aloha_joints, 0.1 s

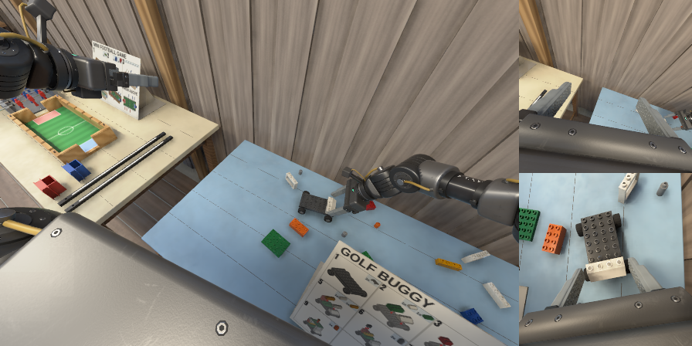R joints 79 16 -116 69 -35 19 -124, 586 -56 62, -4 50 -86, 100 7 0, 74. L joints 51 113 -31 142 -44 -13 -48, 426 474 491, 88 -3 -48, -3 -100 2, 110. Torso joints 764. Base. Camera 121 31 715, 58 25 -78, 40 -92 0
[0.895, 1.977, -0.532, 2.483, -0.769, -0.220, -0.834, 1.00, 1.386, 0.272, -2.017, 1.196, -0.615, 0.327, -2.172, 0.67, 0.764, 0.000, 0.000, 0.000]

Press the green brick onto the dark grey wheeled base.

[0.889, 1.977, -0.521, 2.488, -0.774, -0.222, -0.826, 1.00, 1.410, 0.390, -1.972, 1.403, -0.632, 0.185, -2.056, 0.67, 0.764, 0.000, 0.000, 0.000]
